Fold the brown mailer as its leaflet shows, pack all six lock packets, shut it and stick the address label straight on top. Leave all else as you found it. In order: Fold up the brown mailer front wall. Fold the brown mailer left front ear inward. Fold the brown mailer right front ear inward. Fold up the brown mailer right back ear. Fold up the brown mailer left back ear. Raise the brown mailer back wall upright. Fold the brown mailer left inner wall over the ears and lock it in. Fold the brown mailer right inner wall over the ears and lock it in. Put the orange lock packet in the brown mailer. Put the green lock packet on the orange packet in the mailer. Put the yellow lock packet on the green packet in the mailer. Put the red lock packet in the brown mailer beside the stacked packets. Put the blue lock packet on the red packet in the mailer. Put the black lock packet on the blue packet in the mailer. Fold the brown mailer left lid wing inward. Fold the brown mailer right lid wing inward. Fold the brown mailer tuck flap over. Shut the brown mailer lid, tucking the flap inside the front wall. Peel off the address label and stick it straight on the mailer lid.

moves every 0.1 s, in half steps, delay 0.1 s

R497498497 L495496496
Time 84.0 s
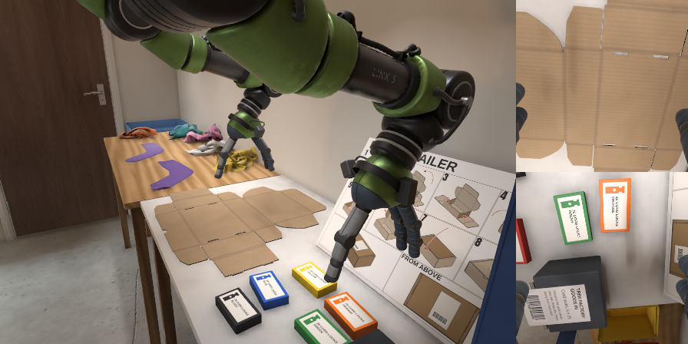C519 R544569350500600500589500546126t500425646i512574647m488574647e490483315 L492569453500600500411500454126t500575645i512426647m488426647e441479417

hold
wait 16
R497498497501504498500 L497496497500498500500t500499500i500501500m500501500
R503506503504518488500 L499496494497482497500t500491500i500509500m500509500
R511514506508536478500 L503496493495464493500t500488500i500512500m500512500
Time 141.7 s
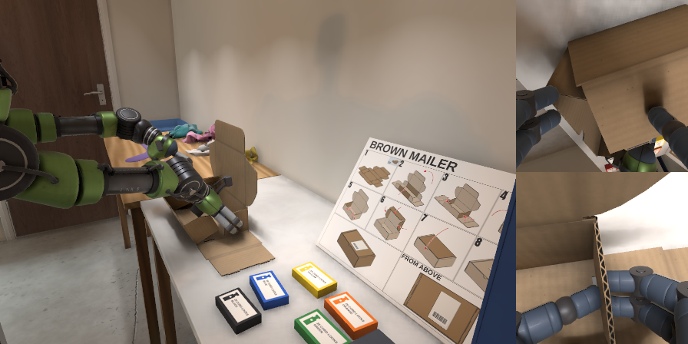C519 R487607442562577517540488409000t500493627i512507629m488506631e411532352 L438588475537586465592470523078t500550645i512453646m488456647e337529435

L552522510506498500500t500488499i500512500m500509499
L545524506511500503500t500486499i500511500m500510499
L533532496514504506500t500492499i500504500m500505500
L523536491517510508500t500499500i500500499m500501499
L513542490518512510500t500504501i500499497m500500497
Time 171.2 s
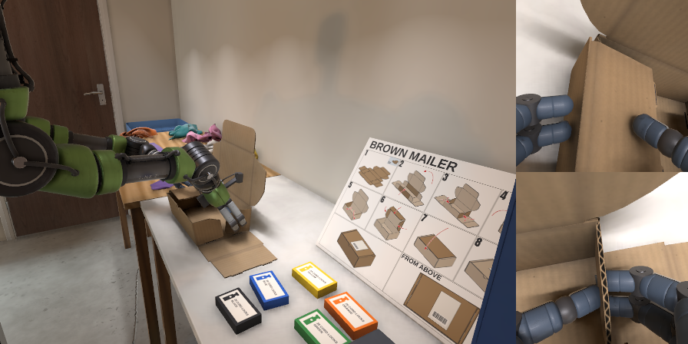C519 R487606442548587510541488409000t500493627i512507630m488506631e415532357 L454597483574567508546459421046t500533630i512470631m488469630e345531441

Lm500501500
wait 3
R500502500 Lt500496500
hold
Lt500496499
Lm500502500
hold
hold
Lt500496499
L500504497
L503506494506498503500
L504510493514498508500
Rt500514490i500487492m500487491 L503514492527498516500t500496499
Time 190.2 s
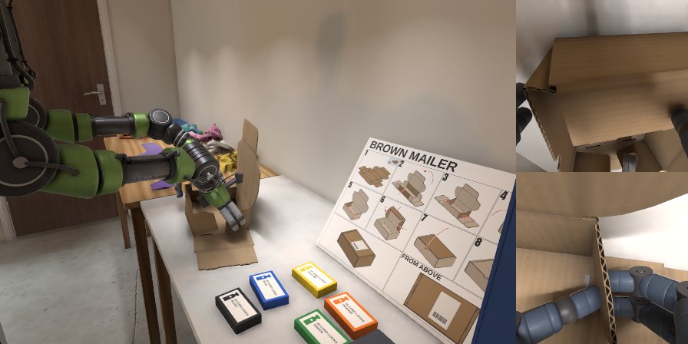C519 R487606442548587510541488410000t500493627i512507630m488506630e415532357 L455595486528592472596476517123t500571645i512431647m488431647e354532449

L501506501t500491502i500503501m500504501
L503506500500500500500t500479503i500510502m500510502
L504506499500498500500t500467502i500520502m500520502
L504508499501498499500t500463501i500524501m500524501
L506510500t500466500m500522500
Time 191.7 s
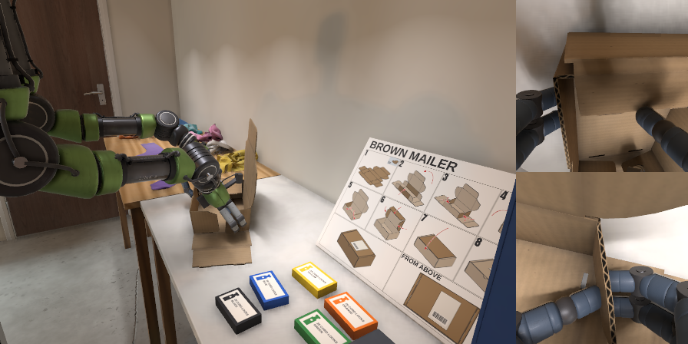C519 R487606442548587510541488409000t500493627i512507630m488506630e415532357 L458598487521595476598480509062t500539643i512460646m488460646e358532452

L497512508504508510500t500522502i500486500m500485500
L497510508t500523501i500487500m500487500
Lt500520499
Lt500512499m500495500
hold
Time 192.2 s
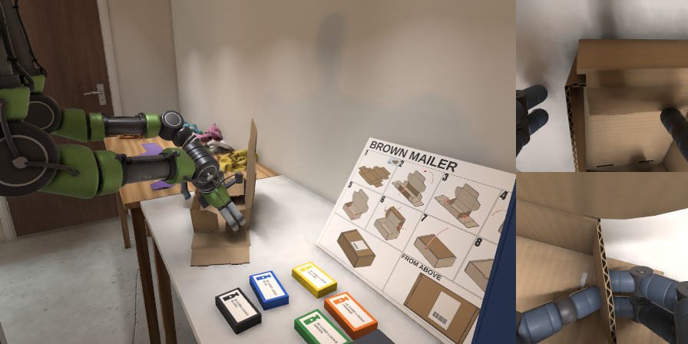C519 R487606442548587510541488409000t500493627i512507630m488506630e415532357 L457600488515596478599485504103t500564645i512444647m488444646e361532453

R499498499 L499498499500500500500t500501500
Lt500498501
Lt500495501
L499500499t500494501
Lt500493501
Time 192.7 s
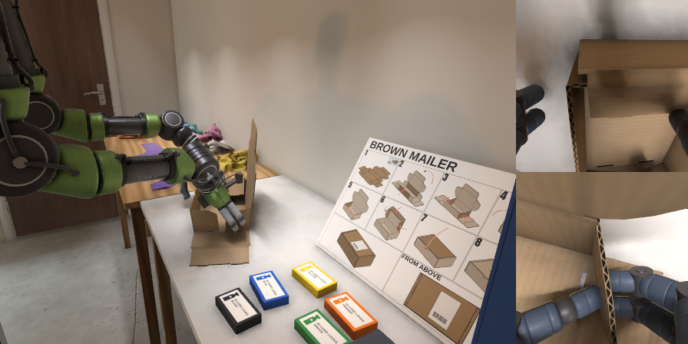C519 R487606442548587510541488409000t500493627i512507630m488506630e414532357 L457600489515596478599485504109t500568645i512442647m488442646e361532453

Lt500493501
Lt500493501
Lt500493501
R500500500 L499502501501500501500t500493500
L499506504t500494500
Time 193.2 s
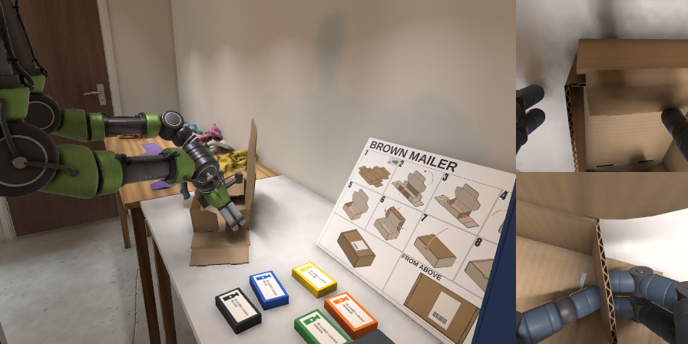C519 R487606442548587510541488410000t500493627i512507630m488506630e414532356 L457600488515596478599485504102t500561645i512442647m488442646e361532453

L499506504503502503500
R500500500
Lt500498501
hold
Lt500499501
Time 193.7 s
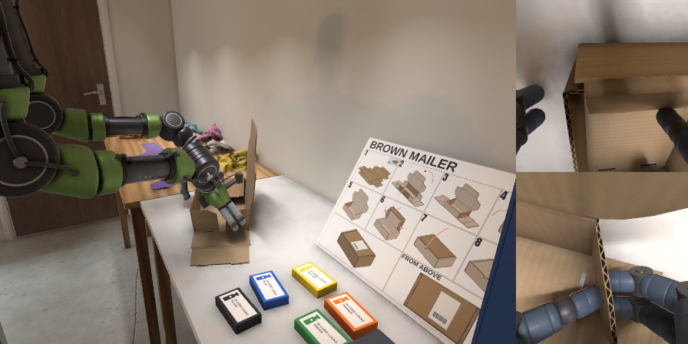C519 R487606442548587510541488410000t500493627i512507630m488506630e415532357 L457601489514597479599486503098t500557645i512442647m488442646e361532454

hold
Rt500513491i500487493
L500500500t500501500
L501498510506520503500
L504496524513550504500
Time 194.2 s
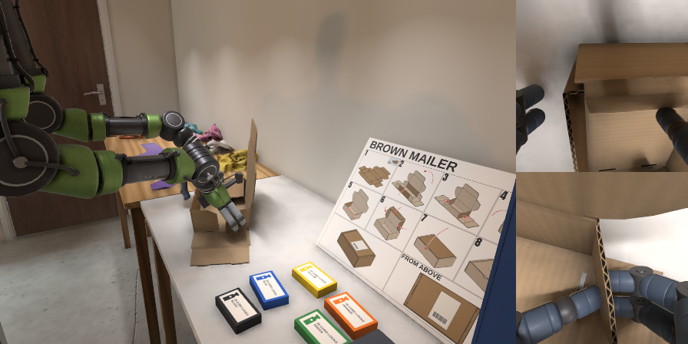C519 R487606442548587510541488410000t500493627i512507630m488506630e415532357 L457601489514597479599486503098t500557646i512442647m488442646e361532454

L510496538524580499500
L516500547530598490500t500501500
L521502549535608476500
L528504548537612463500
L534504542538612450500
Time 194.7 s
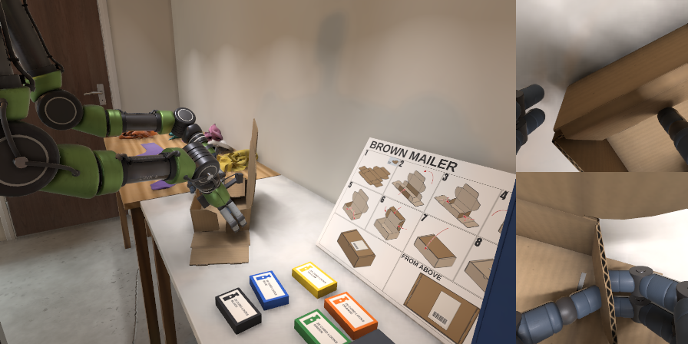C519 R488606442548587510541488410000t500493627i512507630m488506630e415532357 L459601497510599490584486447100t500559646i512442647m488442646e370530461

L540502537538610442500
L544498530541608433500
L547492524545606426500t500500499
L548490514538604425500
L548492508527600428500t500499500
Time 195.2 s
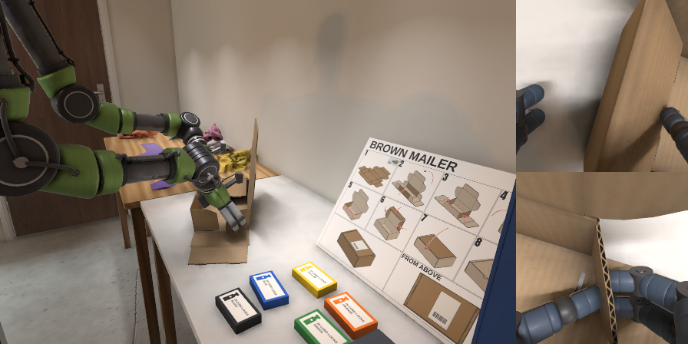C519 R488606442548587510541488410000t500493627i512507630m488506630e415532357 L468601504546589497518487403102t500561645i512442647m488442646e377527469

L537494503514578446500t500498500
L523494500506548469500t500497501
hold
L501496499501508496500
Lt500497501
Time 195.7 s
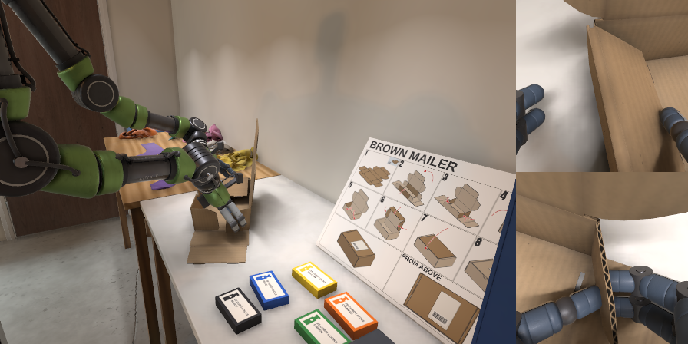C519 R488606442548587510541488410000t500493627i512507630m488506630e415532357 L475600505565573480475496403101t500560645i512442647m488442646e386521479

hold
hold
L503494500501506507500t500499500i500502500m500502500
L506490500504512516500t500500499i500510500m500511500
L508486500509518525500t500501500i500512500m500513500
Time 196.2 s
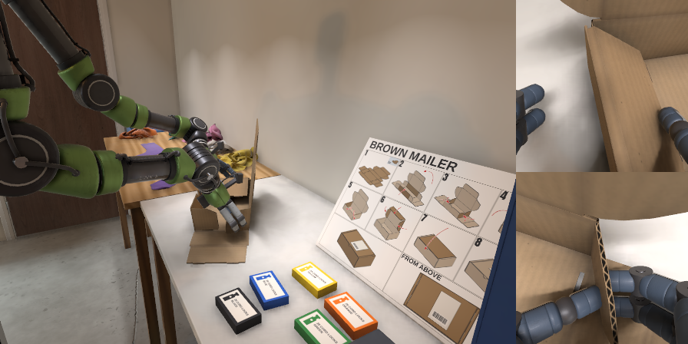C519 R487606442548587510541488410000t500493627i512507630m488506630e415532357 L475600504564574479473496404099t500559646i512443647m488443646e387521480

L511486497513524530500i500512499m500513498
L511490494513526533500t500499500i500512492m500513491
L511492492514528531500i500512488m500513486
L510494490513526527500t500499500i500512486m500511487
L507494487511526523500t500493501i500500504m500499504
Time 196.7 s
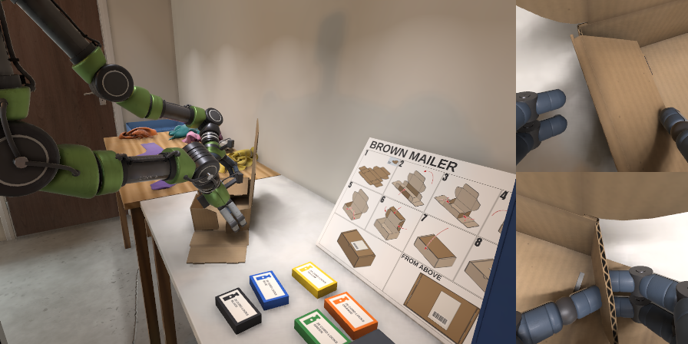C519 R488606442548587510541488410000t500493627i512507630m488506630e415532357 L476598504545586477459497409078t500560645i512464638m488466636e396515484

L506496486509524517500t500489501i500500503m500499503
L503498486506522511500t500488501i500500502m500500502
L503500489503520506500t500490500i500504497m500504497
L501504487503516503500t500492500i500504497m500504497
L500506486t500492500i500504497m500504497
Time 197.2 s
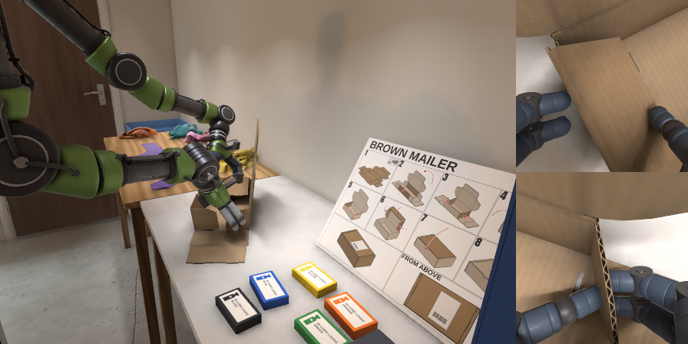C519 R488606442548587510541488410000t500493627i512507630m488506630e415532357 L477598501533591475446496416065t500549646i512467637m488468636e406508486

L499508484500504500500t500492500i500505495m500504495
L499510484497494500500t500492500i500506494m500504495
L501510484494486497500t500492499i500508493m500504495
L507510487490476493500t500491499i500511495m500506497
L510510487486468486500t500492499
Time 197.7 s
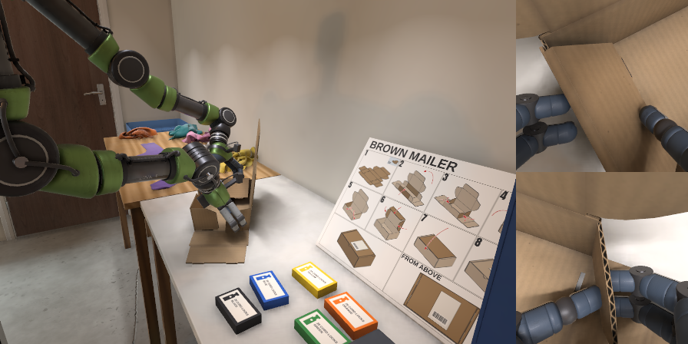C519 R487606442548587510541488409000t500493627i512507630m488506630e414532356 L478600500533591474447495415053t500541645i512468631m488474629e408506486

L513508490483458480500t500492499i500511498m500505499
L514508489484452476500t500493499i500511498m500504499
L514508489486446472500t500493498i500511498m500504499
L514506489490444470500t500493497i500511498m500504499
L514506489496442467500t500493497i500509499m500506499
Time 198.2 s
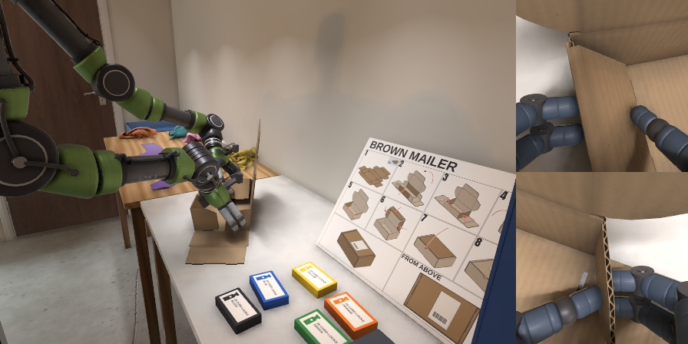C519 R487606442548587510541488409000t500493627i512508630m488506630e414532356 L481601499552582479474492404039t500533644i512475630m488479628e398515482

L514504489501444467500t500494496i500508499m500507498
Ri500485491m500487492 L510504490504458476500t500494496m500509497
L506502492t500494495i500506499m500510496
L503502492501488493500t500498497i500504500m500508498
Lt500502499i500501501m500506498
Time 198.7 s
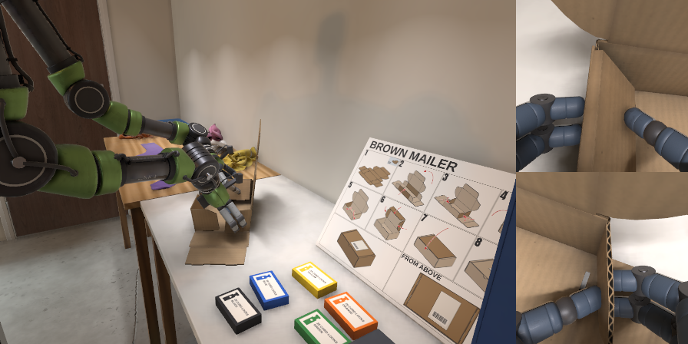C519 R487606442548587510540488409000t500493627i512509630m488506630e414532356 L484602499568573497501495400030t500527638i512480630m488479628e384525471

Lt500505501i500499501m500505499
Lt500507501m500504499
Lt500507501i500499499m500502500
L500502494t500506501i500499500m500502501
Lt500504501m500502501
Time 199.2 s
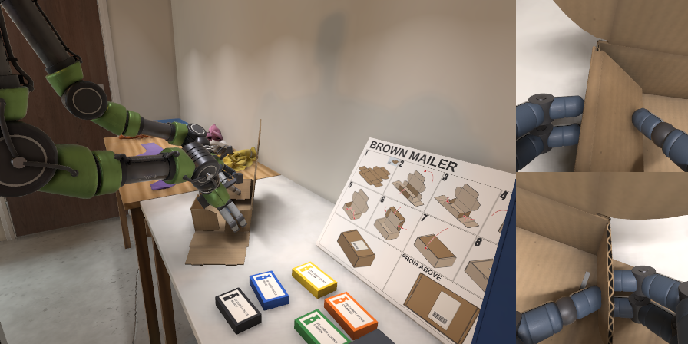C519 R487606442548587510540488409000t500493627i512509630m488506630e414532356 L484602498569572498502495400040t500535639i512478631m488478628e383525471

Li500499500
hold
Lm500504499
L500502497506502500500t500494499i500505497m500508497
L500502500514506500500t500485496i500510495m500512495
L500504503524508499500t500478494i500513494m500516493
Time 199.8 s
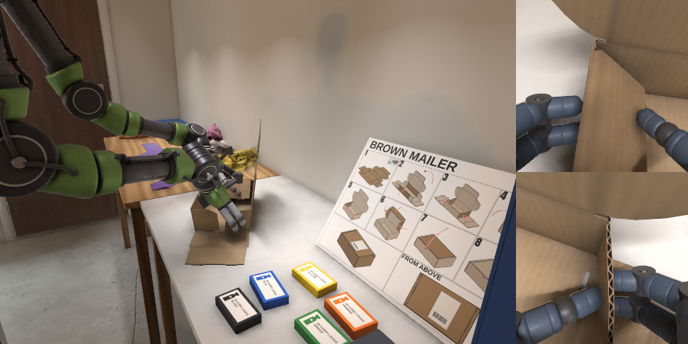C519 R487606441548587510540488409000t500493627i512509630m488506630e414532356 L484602498569572498502495400043t500537640i512478631m488477629e383525471

L500504506530506499500t500482495m500515493
Rt500512492i500484490m500488493 L499504504531502500500t500490495i500511495m500514494
L500504503531500500500t500491492i500515495m500517494
L500504500534500500500t500486486i500522494m500523493
L500506500534500500500
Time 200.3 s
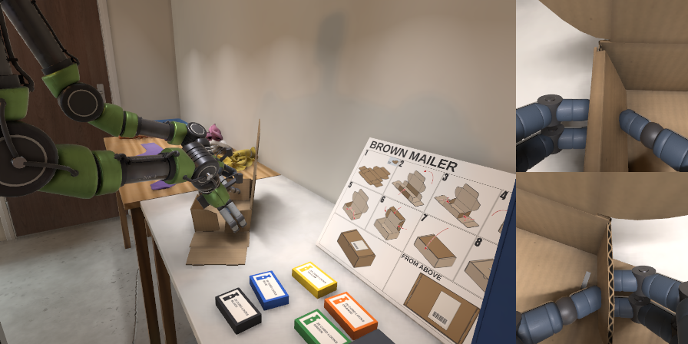C519 R487606442548587510540488409000t500493627i512509630m488506630e414532356 L484603501569571509499513401017t500521634i512486627m488488625e381526468

L500506497531500500500t500490492
L499508496527502501500t500490494
L499508496523502500500t500489495i500516492m500514491
L499510496518502501500i500516491m500514491
L499510496516500501500i500516490m500514490
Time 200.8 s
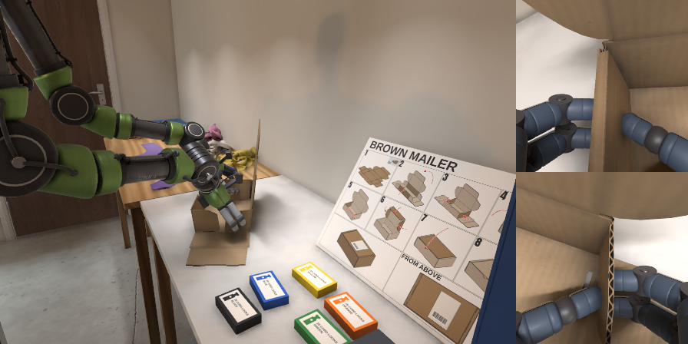C519 R487606441548587509540488409000t500493627i512509631m488506630e414532357 L484603502570568522500531405011t500522630i512492629m488496626e378528464

Ri500482489 L499512496513500501500
Li500517488m500514489
L499514499508502500500
L499516499507502501500
L499518499i500518487m500515488
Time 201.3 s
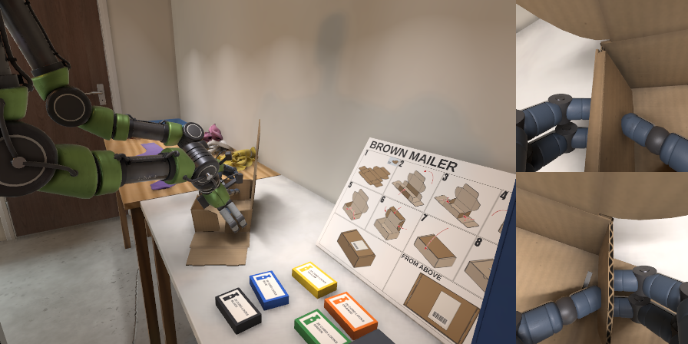C519 R487606441548587509540488409000t500493627i512509631m488506630e415532357 L484603502570566526500537407012t500523630i512491630m488496626e377528463

L497520500t500483489i500515493m500510497
L499522501
hold
L497524503
L497524506
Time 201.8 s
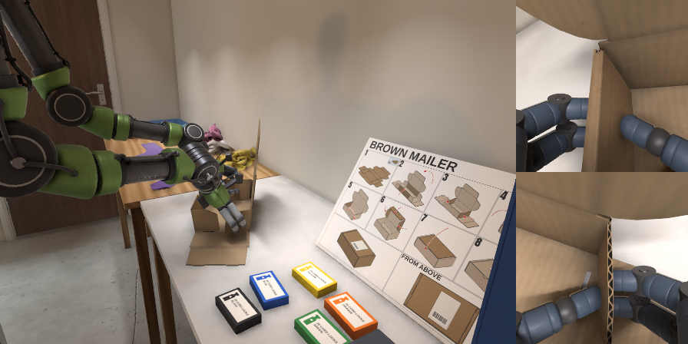C519 R488606441548587510540488409000t500493627i512509630m488506630e415532357 L485603502570566526500537407011t500522627i512491630m488496628e377528463

L496526507
L494526508
L494528508
L494530508500500503500
L496528507494500503500
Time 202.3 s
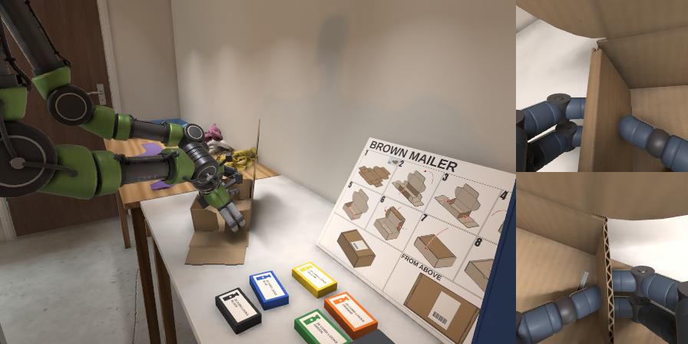C519 R487606441548587510540488409000t500493627i512508630m488506630e415532357 L485604503570566526500537407011t500521626i512490631m488496629e378528463

L494528508486500503500
L494528508480500503500
L494526508479500501500t500486495m500511494
L493524507479502501500
L493522507479502501500
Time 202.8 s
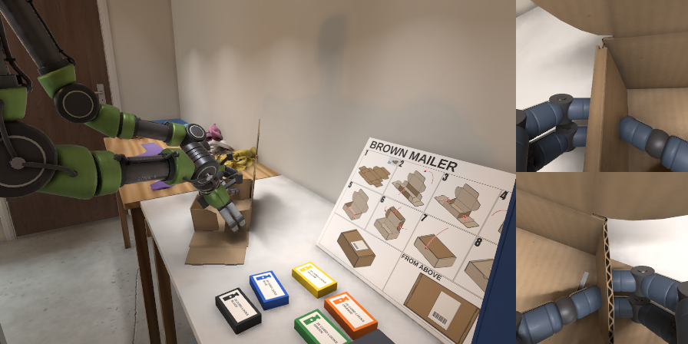C519 R487606441548587510541488409000t500493627i512508630m488506630e415532357 L485605503570569519500526403008t500519625i512492630m488496629e380527466

L494518506477502503500
L494518503476500501500
L494516503476500501500
L496516501475500500500
L496516501475502500500
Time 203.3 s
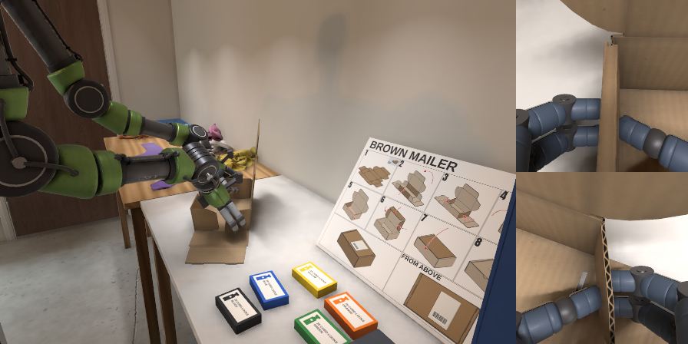C519 R487606442548587510541488409000t500493627i512507630m488506630e415532357 L485605504570571507500511401006t500518625i512495630m488496629e384524471

L496516501479502501500
hold
L494514500493500501500
hold
hold
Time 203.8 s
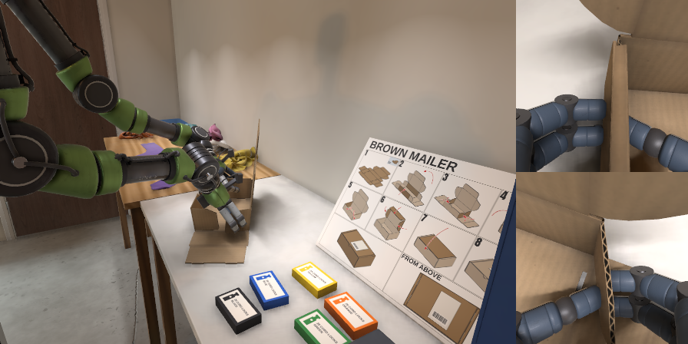C519 R487606442548587510541488409000t500493627i512507630m488506631e415532357 L485606504569572499499500400006t500519625i512496629m488496629e388522476

hold
L493516499506500500500t500491496i500508495m500508495
L492520500511500500500t500494498i500506497m500507497
L490524499517500500500t500495499i500505497m500505497
L492526497520500500500t500496500i500504498m500504498
L493524496523500500500t500497500m500503499
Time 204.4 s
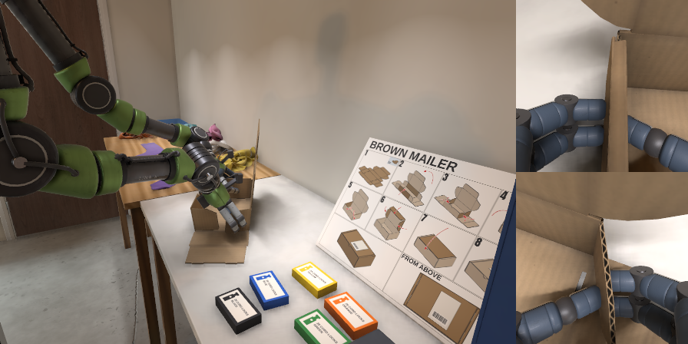C519 R487606442548587510541488409000t500493627i512507630m488506631e415532357 L484607504569572503500504400006t500519626i512496629m488497629e387523475

L494526494523500500500i500503499m500502500
L494526494521500499500t500497500
L494526494518498499500i500502499
Lt500497499
L496526493511496494500
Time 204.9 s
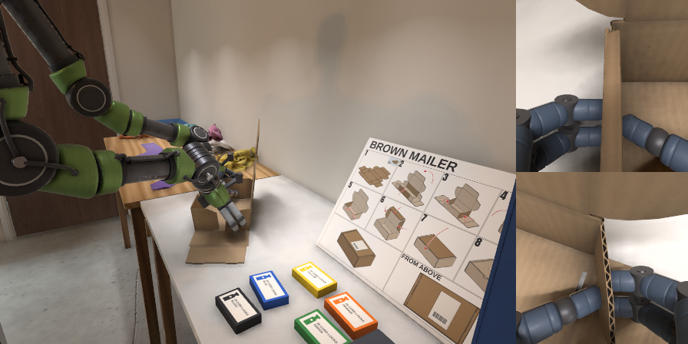C519 R487606442548587510541488409000t500493627i512507630m488506631e415532357 L484608505568573510497516401008t500522628i512496629m488498629e385524472

hold
hold
hold
L496524490513494490500t500496499
L496524490521494490500
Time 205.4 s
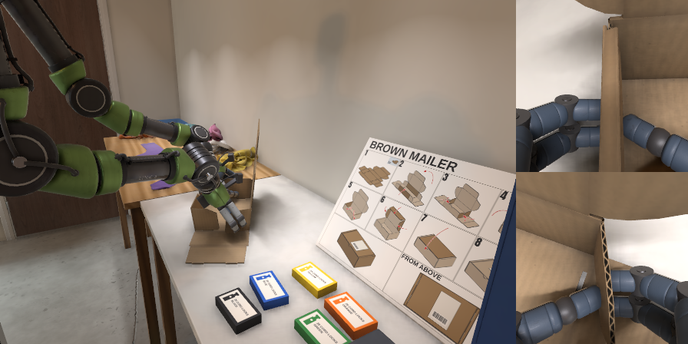C519 R487606442548587510541488409000t500493627i512507630m488506631e415532357 L484608505567574511496518402008t500522628i512496629m488498629e385524472

L496526490527494490500
L496526490530494490500
L496528490525494489500m500499500
hold
hold
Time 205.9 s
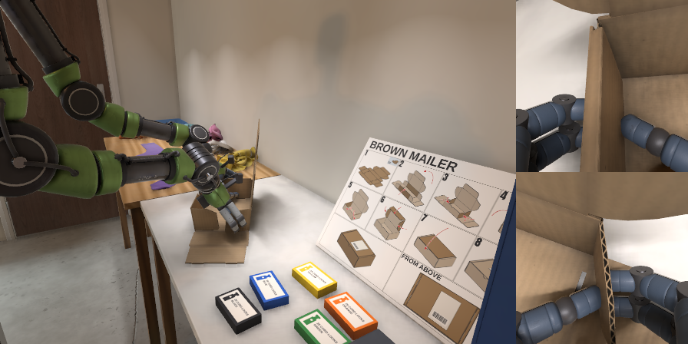C519 R487606442548587510541488409000t500493627i512507630m488506631e415532357 L484608504566572521496531405009t500521627i512493630m488497629e383526468

hold
Lm500503499
hold
Lt500500501
L496508499t500498500i500508496m500504498
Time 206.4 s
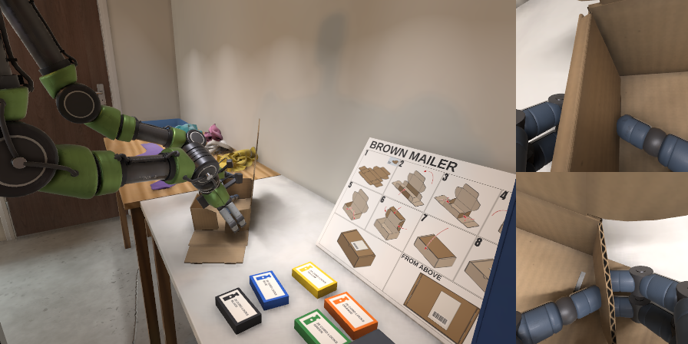C519 R487606442548587510541488409000t500493627i512507630m488506631e415532357 L484610504568568525500535406009t500519626i512491631m488496630e381527466

L496506499492504497500t500493497i500512493m500508495
L496504499483504497500t500488494i500515491m500511493
L496502499475504497500
L494502500470504499500t500489494i500517490m500513492
L493502499467506499500t500492496
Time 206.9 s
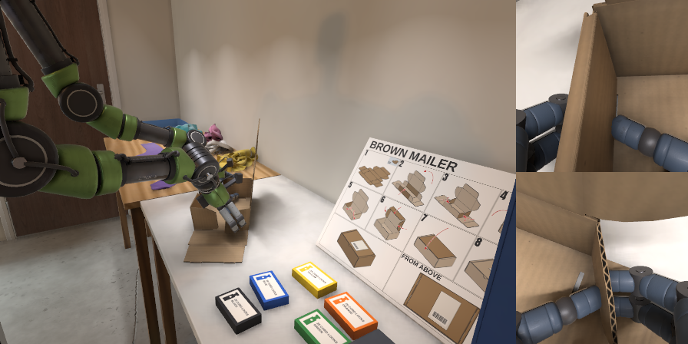C519 R487606442548587510541488410000t500493627i512507630m488506631e414532357 L484610504569569521501528404004t500514625i512491631m488495630e382526467

L494502497467508499500t500493497i500518490m500515491
L493502496472508497500t500494497i500518489m500516489
hold
L492504494486512500500t500496498m500518488
L492506494492514500500
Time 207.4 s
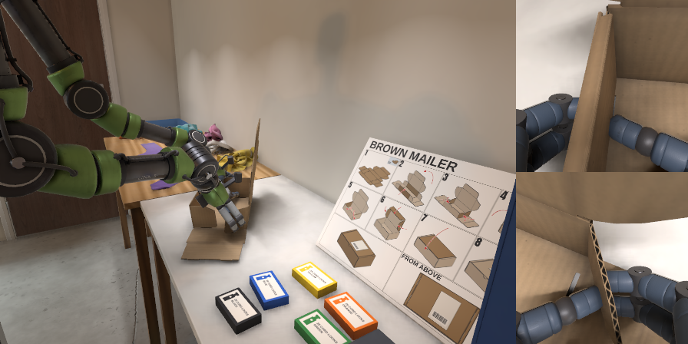C519 R487606442548587510541488410000t500493626i512506629m488507631e414532356 L485610505568571516505517402003t500512625i512491631m488493631e384525470

L492506494493514499500
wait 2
Rt500512493i500487490m500486491 Lm500518487
hold
Lt500496498
L490506493487514499500t500498499i500516490m500516490
L492504494479514499500t500500501i500514491m500514491
L492504494473514499500t500502502i500513492m500513492
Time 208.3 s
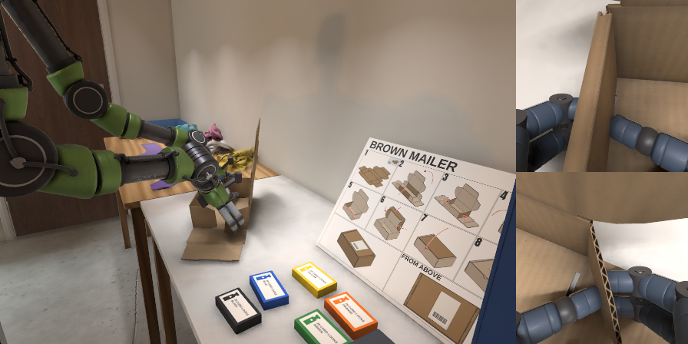C519 R487606442548587510541488410000t500493626i512506629m488507631e414532356 L485610505568571516505518402003t500513625i512492631m488493631e384525470

L492504494473514499500t500503502i500513493m500513492
L492506494t500503502i500513493m500513492
L490508493490516499500i500513493
L490508493501516499500t500501501i500512493
L492510492507516499500m500514492
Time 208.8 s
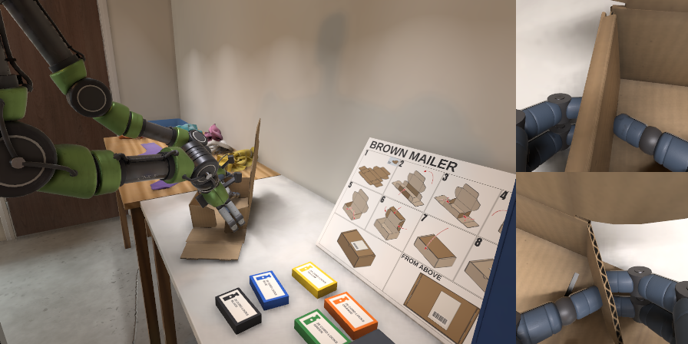C519 R487606442548587510541488410000t500493626i512506629m488507631e414532356 L485610505568572513506512401009t500517628i512490632m488491631e385524472

L490508490511516500500
L490508490513514499500
L490506490513512499500
hold
hold
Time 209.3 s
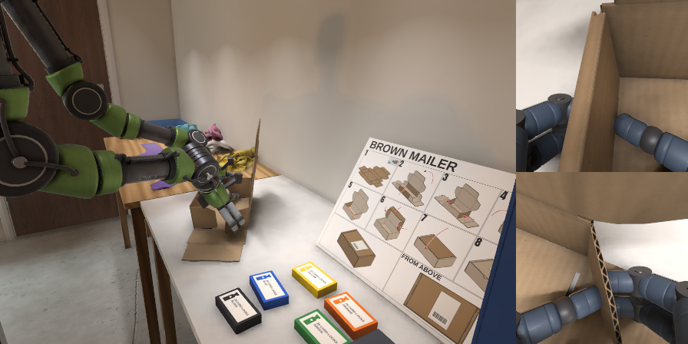C519 R487606442548587510541488410000t500493626i512506629m488507631e414532356 L485610505569570519502524403008t500517628i512491632m488494630e383525469

hold
Rt500512494i500487492
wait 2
Ri500487491m500485490 L492502492484506499500i500512493
L493500493473506499500t500499499m500512492
L492500494463506497500
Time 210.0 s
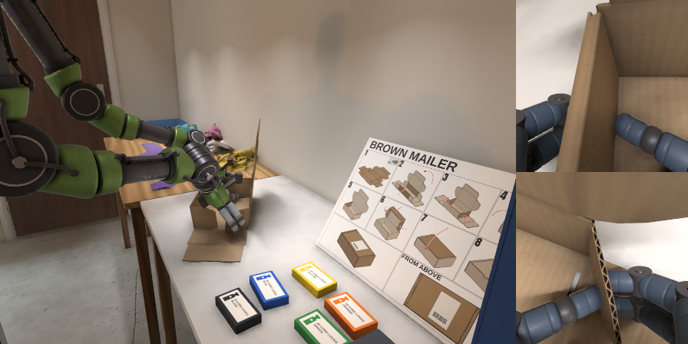C519 R487606442548587510541488410000t500493627i512506630m488507631e414532356 L485610505569570519501525403008t500517628i512491632m488494630e383526469

L493498496458508494500m500512492
L493500499462510493500i500513493m500513492
L493502499469512492500
L492504497
L490506496484516493500
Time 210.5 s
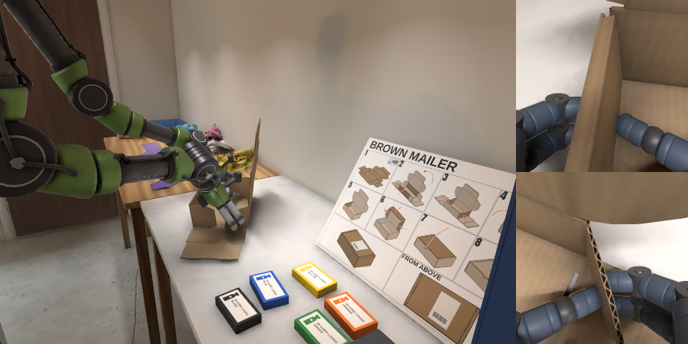C519 R487606442548587510541488410000t500493627i512506629m488507631e414532356 L485610504569571510505508400012t500518628i512489632m488489632e386523473

hold
hold
Lt500498500
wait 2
L490506496500518494500t500494497i500517490m500521486
L490506493514518497500t500490494i500520488m500524484
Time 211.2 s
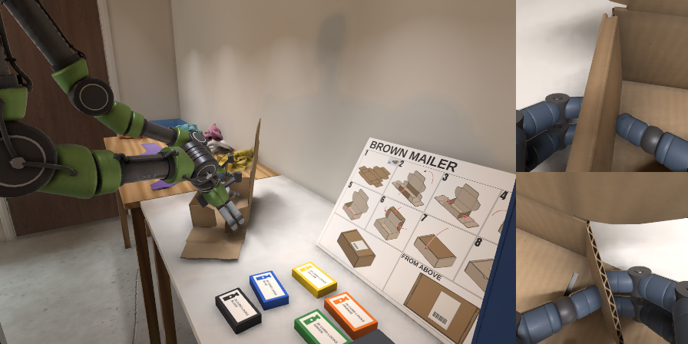C519 R487606442548587511542488410000t500493627i512506629m488507631e414532356 L485610505569572510506508400012t500518629i512489632m488489632e386523473

L490506490525516503500
L490506487527514510500t500493496i500519488
L489504486518510521500t500497499
L490504487507504533500
L492504492494500540500
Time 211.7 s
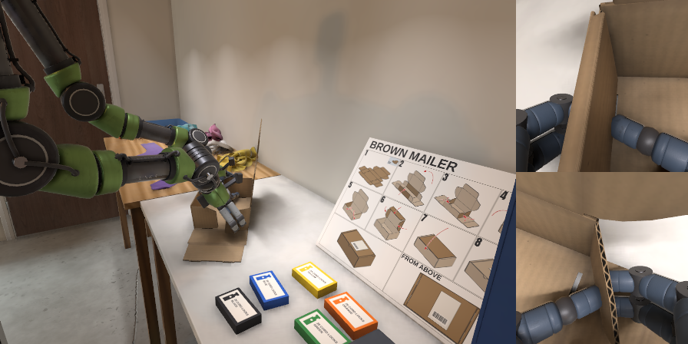C519 R487606442548587510541488410000t500493627i512507630m488506631e414532357 L484610505565573522502527404003t500514626i512492631m488495630e383526468

L494502494484498538500t500495498
L496504496477498531500t500493498i500515491m500515487
L496504496472500520500
L496504496470500513500
L497504494473500507500
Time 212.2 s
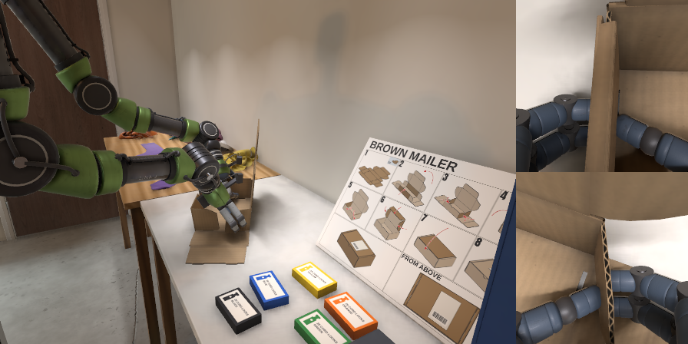C519 R487606442548587510541488409000t500493627i512507630m488506630e415532357 L483610504549586514499516401004t500517627i512495629m488497629e390522472

L497504494482500504500t500490495i500512493
hold
hold
Li500511495
L497502494499502501500
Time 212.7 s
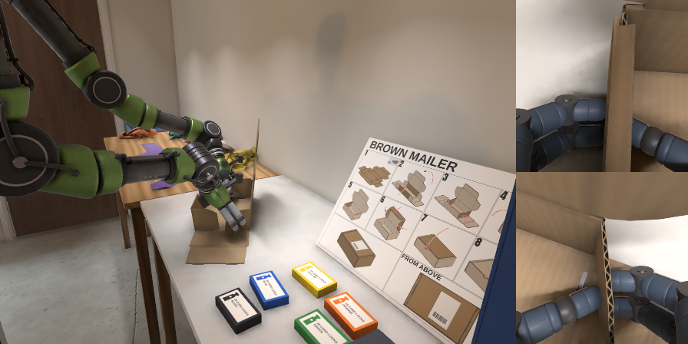C519 R487606442548587510541488409000t500493627i512507630m488506630e414532356 L483611504547588505499506400004t500517628i512496629m488497629e394519476

hold
hold
L496502493499500493500t500490495i500510495
L496502493499498482500t500491496i500509496m500514488
L496504493499498476500t500492496i500508496m500513488
L496502493499500473500t500493497i500507497
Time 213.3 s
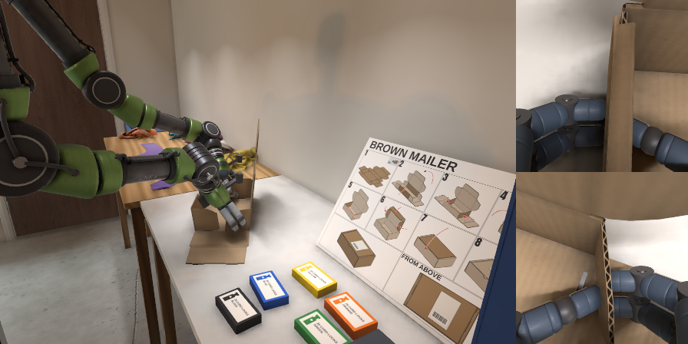C519 R487606442548587510541488409000t500493627i512507630m488506630e414532356 L483610504550586504499506400004t500518628i512496629m488497629e393519476

L496502496499500476500m500513489
L496502496500500477500
L496504496501500479500t500493497m500512490
L497506494501500476500i500506496
L497508494501500476500
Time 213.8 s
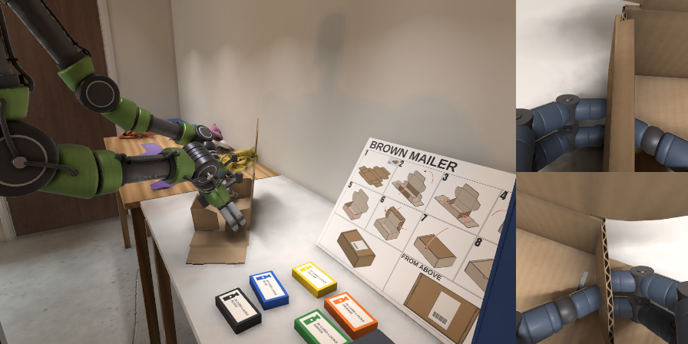C519 R487606442548587510541488409000t500493627i512507630m488506630e414532356 L484610504561579504500505400004t500518628i512497630m488497629e390521475

L497510494500500477500
Lt500491494i500507495m500507497
Lt500489493i500509494m500509496
hold
hold
